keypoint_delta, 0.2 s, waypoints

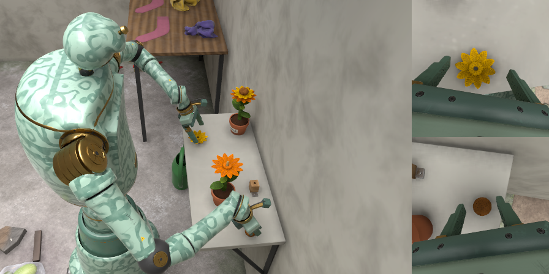R 216 1083 637, 39 90 21, 48 0 -88, 58. L 16 1080 1098, 43 90 -9, -20 0 -98, 106. Base. Camera 1131, 3 71 70, 100 -5 0

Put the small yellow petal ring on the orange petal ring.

R500500500 L498509504501500501499500502 B500500500
